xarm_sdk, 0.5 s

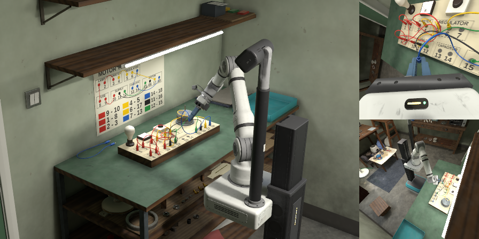R 554 -238 189, 27 62 -74, 36 -77 -52, 12. Base. Camera -1007 1899 1337, 56 -73 -40, -79 -61 1
arm.set_servo_cartesian([553.6, -237.7, 189.1, -145.0, -25.8, 8.2])
arm.set_gripper_position(89)
base.move(0.0, 0.0, 0.0)

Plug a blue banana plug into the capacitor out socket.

arm.set_servo_cartesian([591.6, -282.2, 165.5, -176.3, -45.4, 44.2])
arm.set_gripper_position(0)
